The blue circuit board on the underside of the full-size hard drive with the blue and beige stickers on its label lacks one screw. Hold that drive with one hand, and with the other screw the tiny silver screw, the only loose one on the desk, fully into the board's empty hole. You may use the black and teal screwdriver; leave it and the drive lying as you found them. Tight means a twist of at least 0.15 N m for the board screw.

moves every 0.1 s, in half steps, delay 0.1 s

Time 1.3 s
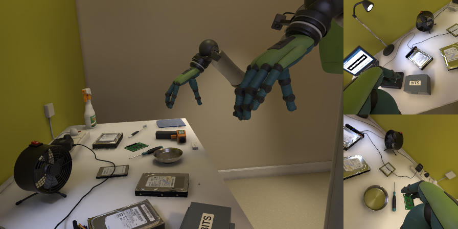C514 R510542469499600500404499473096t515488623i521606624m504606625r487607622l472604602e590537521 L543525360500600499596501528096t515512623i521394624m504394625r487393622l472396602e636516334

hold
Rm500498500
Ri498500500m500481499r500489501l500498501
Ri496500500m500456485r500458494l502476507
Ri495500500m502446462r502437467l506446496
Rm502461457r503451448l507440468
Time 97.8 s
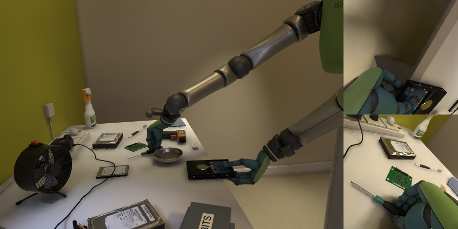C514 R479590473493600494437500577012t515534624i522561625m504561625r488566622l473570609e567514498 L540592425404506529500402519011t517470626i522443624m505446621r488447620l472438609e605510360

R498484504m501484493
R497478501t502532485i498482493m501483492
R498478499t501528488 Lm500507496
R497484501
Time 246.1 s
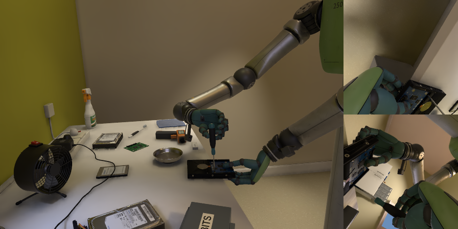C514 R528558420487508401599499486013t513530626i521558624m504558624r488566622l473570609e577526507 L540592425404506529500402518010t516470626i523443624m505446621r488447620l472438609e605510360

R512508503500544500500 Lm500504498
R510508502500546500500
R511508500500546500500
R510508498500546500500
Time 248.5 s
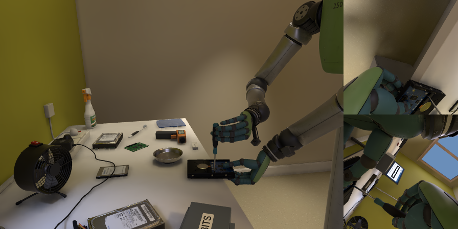C514 R532558420402509481519498402013t514530626i521558624m504558623r488566622l473570609e599540531 L540592425404506529500402518010t516470626i523443624m505446621r488447620l472438609e605510360

R493498506498464499500
R494498504498464499500
R496504505501468498500e563542479
R494504508503466499500e543530475
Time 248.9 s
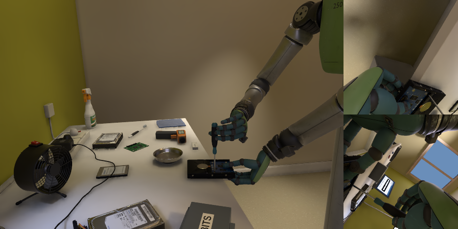C514 R531557420410508457543498410013t514530626i521558624m504558623r488566622l473570609e603541534 L540592425404506529500402518010t516470626i523443624m505446621r488447620l472438609e605510360

R492502508500460500500e509512480
R493502506498458499500e480496485
R491500505500458500500e462486486
R491500505500456500500 Lt501477493
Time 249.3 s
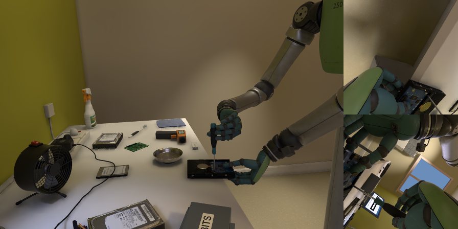C514 R530558421427508433568498426013t514530626i521558624m504558623r488566622l473570609e607544530 L540592425404506529500402518010t516470626i523443624m505446621r488447620l472438609e605510360

R491500505500456500500
R492500503501456498500
R493502501501456498500
R491502501500458500500 Lt500477493
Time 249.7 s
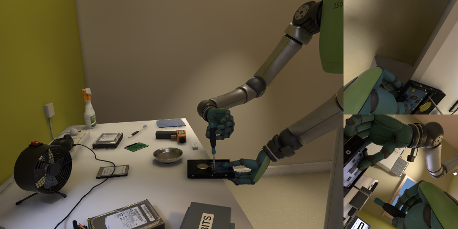C514 R529558421453509412588498452013t514530626i521558624m504558623r488566622l473570609e595539526 L540592425404506529500402518010t517470626i523443624m505446621r488447620l472438609e605510360

R491502501500458500500
R492500499502458501500
R490500498502458501500
R493502497501468498500
